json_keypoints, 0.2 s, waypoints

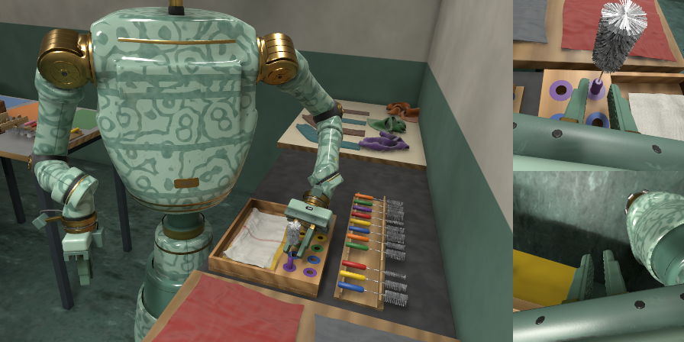R 247 -237 46, 13 -1 -99, -99 9 -13, 15. L 296 236 80, 56 -58 -59, -72 -70 0, 26. Base. Camera 987 -77 646, -86 26 -43, 27 96 5
{"right": {"points": [231.1, -235.4, 165.2, 264.2, -238.7, 48.6, 229.8, -235.6, 43.9]}, "left": {"points": [228.3, 305.6, 150.4, 279.6, 220.4, 79.5, 312.3, 252.3, 79.6]}, "base": [0.0, 0.0, 0.000]}

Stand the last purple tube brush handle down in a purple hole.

{"right": {"points": [230.9, -235.5, 165.2, 264.1, -238.8, 48.6, 229.6, -235.7, 43.9]}, "left": {"points": [218.3, 317.0, 160.2, 269.6, 231.8, 89.3, 302.4, 263.7, 89.4]}, "base": [0.0, -0.1, -0.001]}
